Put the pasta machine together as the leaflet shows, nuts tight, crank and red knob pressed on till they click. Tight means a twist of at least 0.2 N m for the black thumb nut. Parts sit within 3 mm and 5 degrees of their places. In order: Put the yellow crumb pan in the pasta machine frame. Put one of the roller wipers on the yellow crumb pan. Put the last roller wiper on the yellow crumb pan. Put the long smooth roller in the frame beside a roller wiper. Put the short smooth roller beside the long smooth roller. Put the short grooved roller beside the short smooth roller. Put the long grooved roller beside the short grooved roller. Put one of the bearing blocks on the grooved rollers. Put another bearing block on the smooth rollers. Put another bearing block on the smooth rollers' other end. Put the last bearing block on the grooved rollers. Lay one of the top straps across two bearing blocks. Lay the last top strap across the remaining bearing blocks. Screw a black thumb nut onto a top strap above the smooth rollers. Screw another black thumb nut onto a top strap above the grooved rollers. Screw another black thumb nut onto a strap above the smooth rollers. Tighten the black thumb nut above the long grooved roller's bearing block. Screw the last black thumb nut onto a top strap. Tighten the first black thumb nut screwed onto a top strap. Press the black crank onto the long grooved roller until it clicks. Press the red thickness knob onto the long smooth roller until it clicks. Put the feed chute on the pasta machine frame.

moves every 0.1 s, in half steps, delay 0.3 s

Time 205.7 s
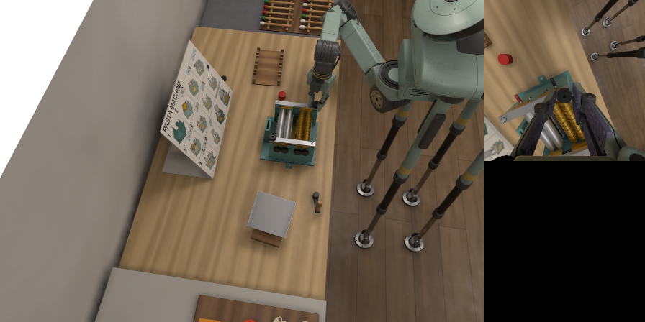C558 R571809508500600500584500445025e597780589

hold
hold
R500500500500550500500e533462503
R500500500500600500500
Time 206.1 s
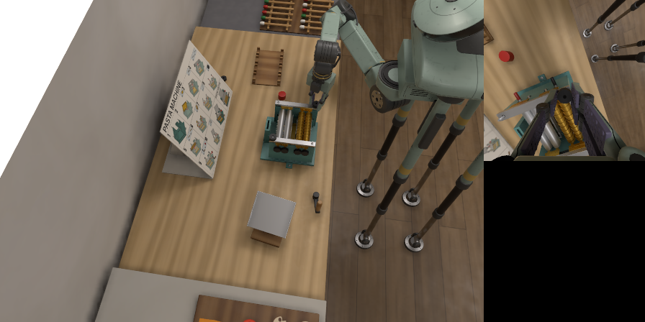C558 R571809508500600500584500446023e597780588

R500500500500618500500e570420496
R500500500500618500500e563428491
R500500500500620500500e532464493
R500500500500620500500e510490499
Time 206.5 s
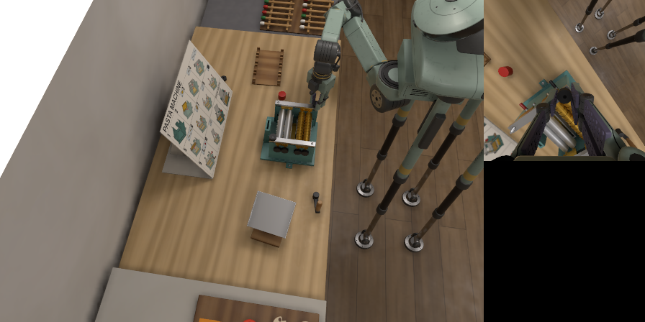C558 R571809508500600500550500414023e607768588

R500500500500622500500e500502500
R500500500502620501500e502498501
R500500500500620500500e497502501
R500500500500622500500e500498500
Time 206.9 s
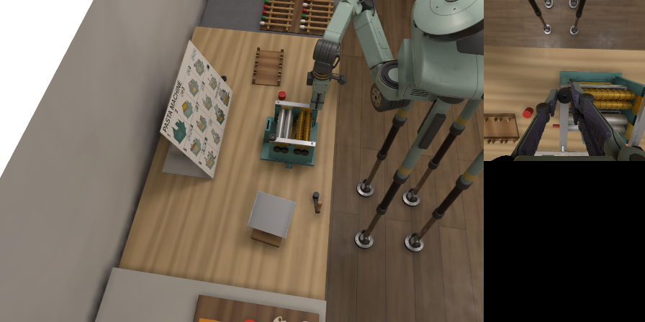C558 R571809508500600500464500407023e611764588

R500500500500618500500e498502499
R500500500500622500500e501498498
R500500500500622500500e498502499
R500500500500622500500e501498498
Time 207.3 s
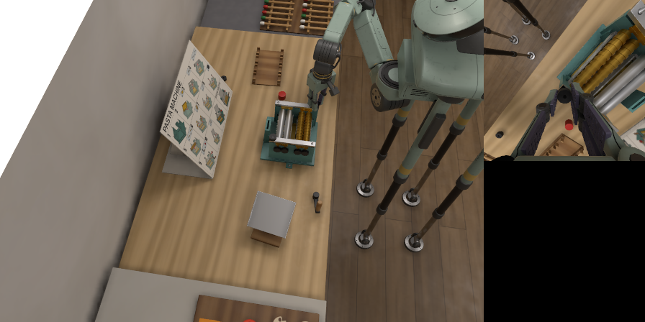C558 R571809508500600500405500469023e611764588

R500500500500620500500e496502500
R500500500500622500500e500498500
R500500500500620500500e498500499
R500500500500620500500e501498498
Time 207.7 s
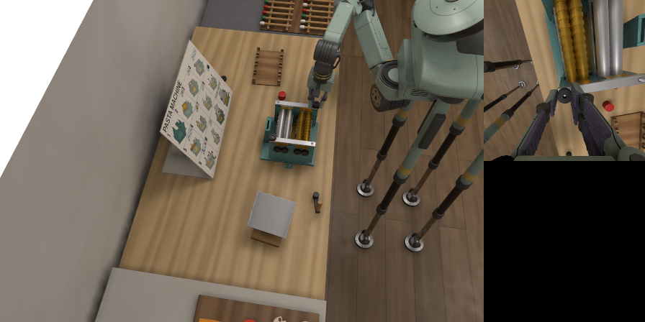C558 R571810508500600500416500555023e611764588

R500500500500620500500e497504501
R500500500500620500500e500500500
R500500500500620500500e499502502
R500500500500620500500e502498501
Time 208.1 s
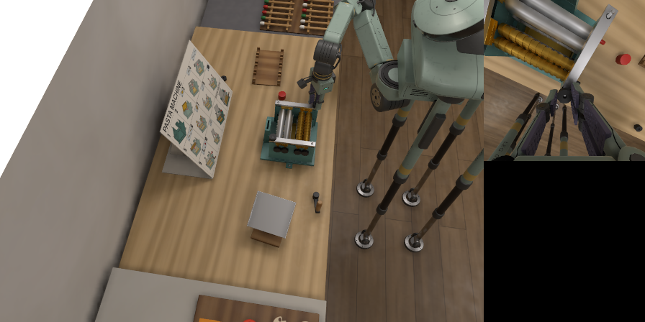C558 R571810508500600500491500600023e611764587

R500500500500618500500e496504502
R502500501500618500500e507494500
R502500501500620500500e515486498
R502500501500612500510e531468491
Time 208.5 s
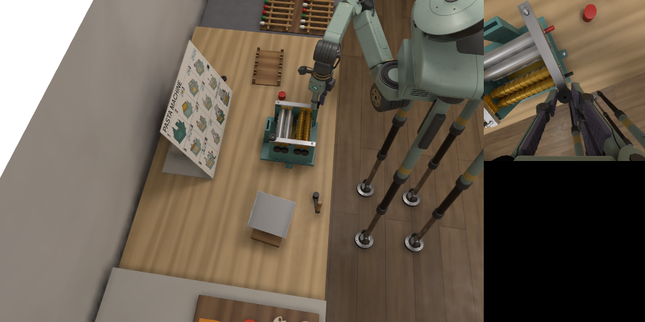C558 R571810508500600500572500569023e610764587

R500500500500572500508
R500500500500526500500
hold
R500500500499492502500
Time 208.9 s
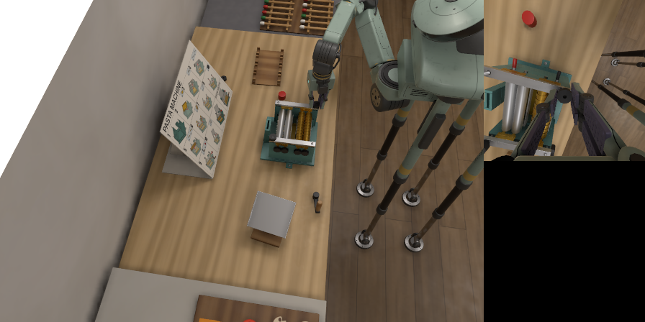C558 R571810508500600500600500495026e615758586

R500500500500450500500
R500500500500406500500e442566519
R500500500500384500500
R501502498500382500500
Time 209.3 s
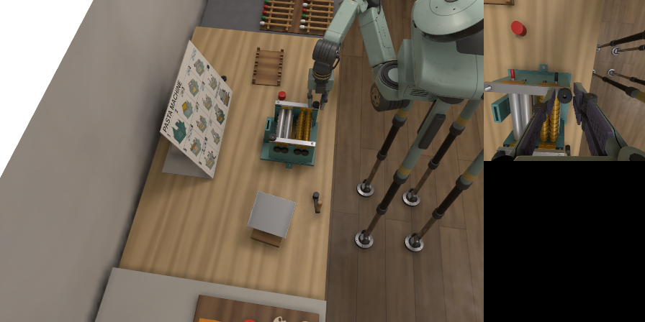C558 R571810508500600500600500496032e614761586

R501500498500380500500e468536502
R500500500500380500500e494506499
R500500500502380501500e505490499
R500500500500382500500e501496498
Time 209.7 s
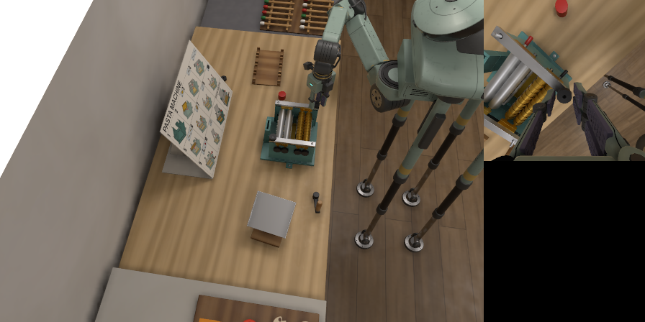C558 R571810508500600499569500572032e602775589

R500500500500380500500e496504500
R500500500500380500500e498502499
R500500500500380500500e500500500
R502500501500382500500e497506501
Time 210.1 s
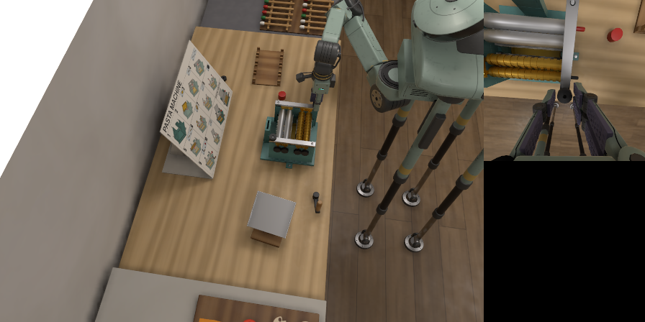C558 R571810508500600500486500599031e602774589

R502500501500380500500e500500500
R500500500500380500500e502498501
R500500500500378500500e503496499
R500500500500378500500e502500501
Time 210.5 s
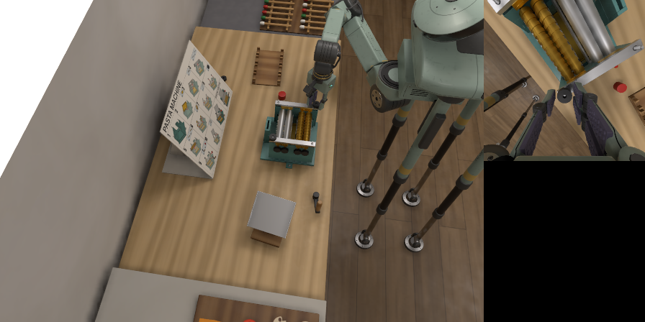C558 R571810508500600500415500552031e602775589

R499500502500378500500e500502500
R499500502500378500500e500502500
R500500500500382500500e500500500
R500500500500380500500e501496498
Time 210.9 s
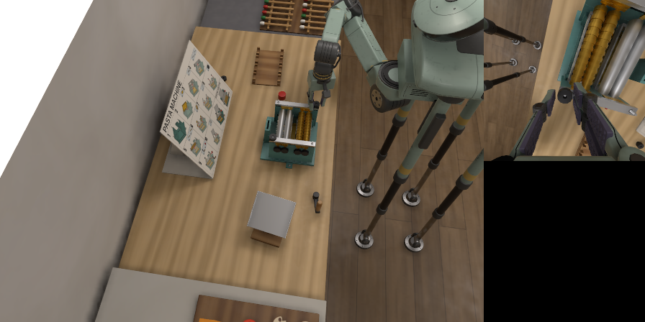C558 R571810508500600500406500465031e602775589

R500500500500380500500e503496499
R500500500500378500500e500500500
R500500500500382500500e497504501
R498500499500380500500e500498500
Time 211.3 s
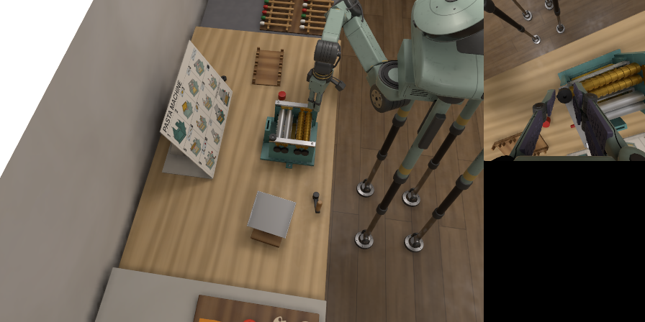C558 R571810508500600500468500405031e602774589

R498500499500380500500e480520498
R500500500500388500469
R499502502500428500500
hold
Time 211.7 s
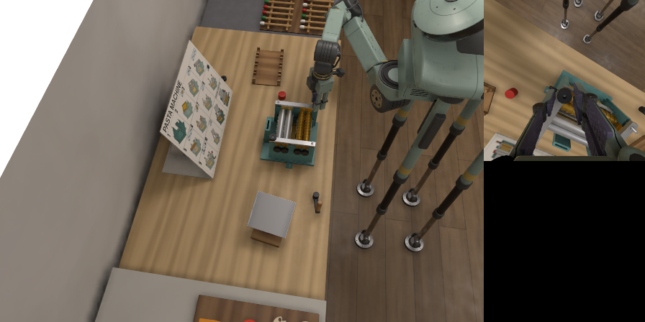C558 R571810508500600500553500415031e600776589

R500498500502496501500
R500498500
Re503492499
R500498500500502500500
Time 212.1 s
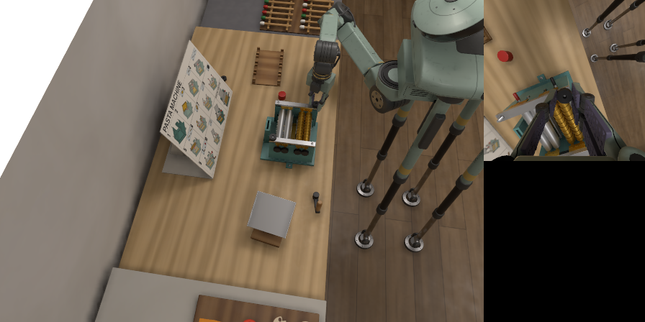C558 R571810508500600500584500446024e595783588

hold
hold
hold
hold
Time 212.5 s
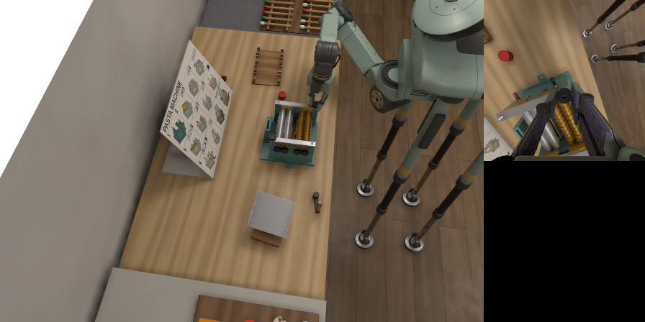C558 R571810508500600500584500446023e595782588

hold
hold
R500496500
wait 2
R500496500500550500500e530464504
R500496500500600500500
R500496500500620500500e570418500
R500496500500620500500
R500496500500620500500e547444491
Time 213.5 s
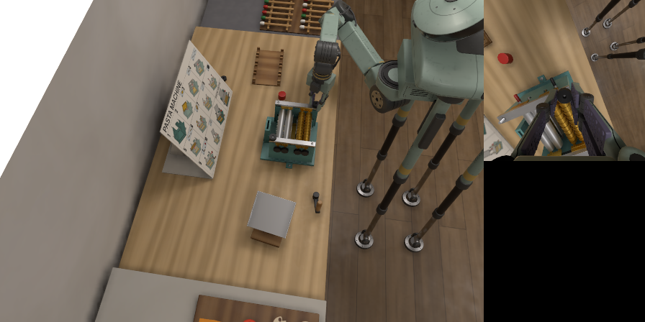C558 R571810508500600500568500427023e601775589

R500496500500618500500e519476495
R500496500500618500500e504494498
R501496498500620500500e500500500
R501496498500620500500e498500499
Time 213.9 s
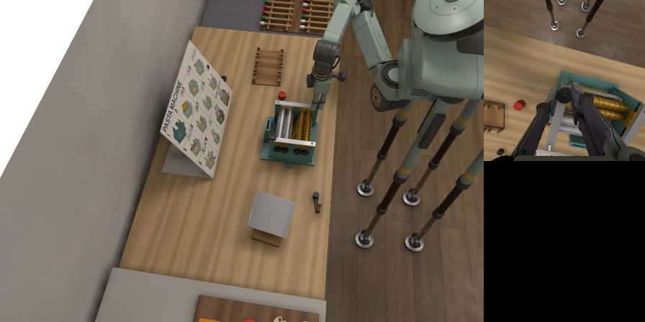C558 R571810508500600500485500401023e611764588

R501496498500618500500e498498499
R501496498500620500500e498498499
R501496498500618500500e499498497
R501496498500618500500e499498497
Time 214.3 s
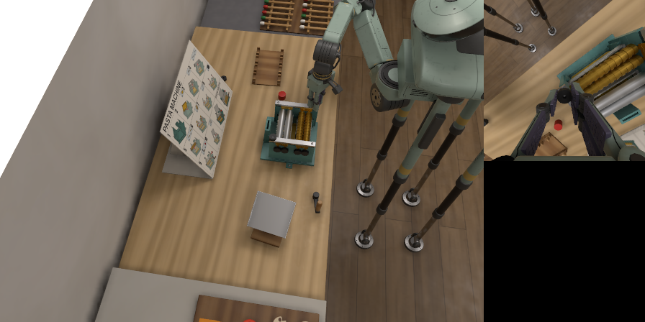C558 R571810508500600500414500449023e611764588

R501496498500620500500e498500499
R501496498500622500500e498498499
R501496498500622500500e498498499
R501496498500620500500e498498499
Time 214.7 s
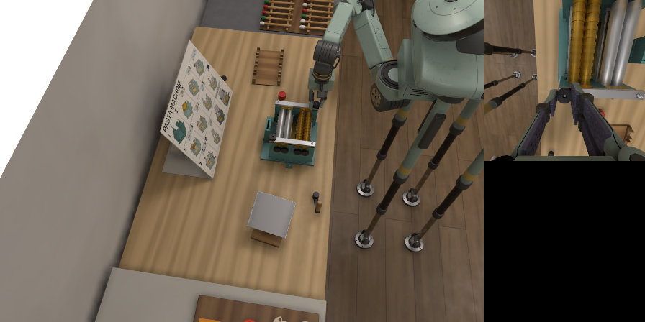C558 R571810508500600500406500534023e611764588

R501496498500620500500e498500499
R501496498500622500500e498500499
R500496500500620500500e499498497
R500496500500620500500e498498499
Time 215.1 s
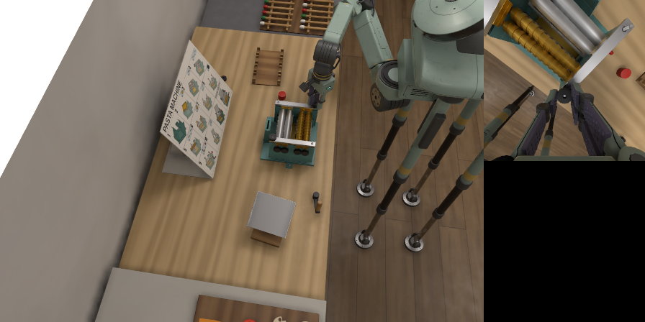C558 R571810508500600500469500595023e611764588

R500496500500622500500e498498499
R500496500500618500500e498500499
R500496500500620500500e501498498
R500496500500622500500e524472491
